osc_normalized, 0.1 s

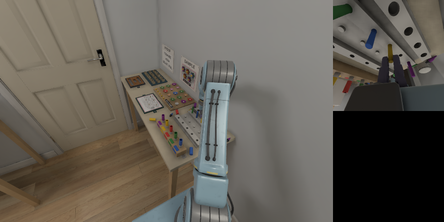R 485 -338 57, -12 6 -99, -50 -87 1, 10. Camera 15 147 664, 67 -34 -66, -45 -89 0

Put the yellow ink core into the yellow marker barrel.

[-0.003, 0.000, 0.022, 0.000, 0.000, 0.000, 0.80]
